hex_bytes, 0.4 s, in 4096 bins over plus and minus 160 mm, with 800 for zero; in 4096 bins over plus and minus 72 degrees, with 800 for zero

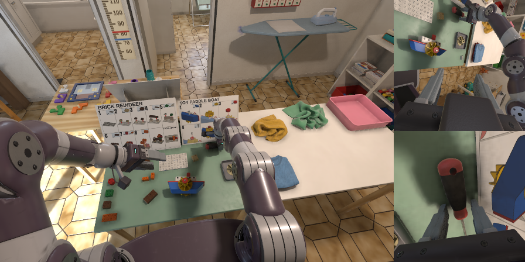R 136 887 633, 7 99 14, -19 -12 97, 44. L -141 552 322, 66 69 29, 70 -71 10, 60. Base. Camera 905, 0 77 64, 100 0 0

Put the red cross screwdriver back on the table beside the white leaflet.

80380363F8008008008768008008008008008005C7800800800
